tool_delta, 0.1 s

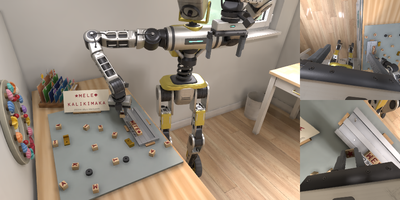R -145 687 936, 3 95 31, 99 0 -11, 25. L 276 291 767, 0 100 0, -99 0 -16, 110. Base. Camera 766, 0 54 84, 100 0 0

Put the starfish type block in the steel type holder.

R499526501512500462475 L500500500 B500500500
